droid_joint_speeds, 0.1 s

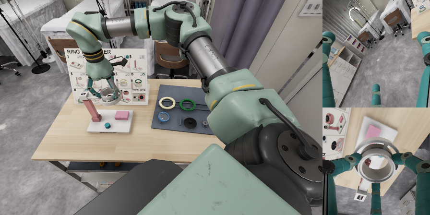R joints 101 29 -102 83 -111 103 68, 559 -167 1015, -2 -1 -100, -66 75 1, 58, tips 0 -36 146, 31 20 146, -33 19 146. L joints -39 28 82 131 -85 71 -157, 259 476 1121, 96 -27 -10, -28 -94 -19, 142, tips 0 82 147, 71 -41 147, -71 -41 147. Torso joints 390. Base. Head -40 49. Camera 83 -49 1422, 50 -42 -75, -64 -77 0

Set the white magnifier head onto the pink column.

[0.03, -0.15, -0.13, -0.26, 0.09, 0.18, -0.34, 0.69, 0.000, 0.000, 0.000, 0.000, 0.000, 0.000, 0.000, 0.000, 0.000, 0.00, 0.00, 0.00, 0.00, 0.00, 0.00, 0.00, 0.00, 0.000, 0.000, 0.000, 0.000, 0.000, 0.000, 0.000, 0.000, 0.000, 0.000, 0.000, 0.000, 0.00, 0.00, 0.00]
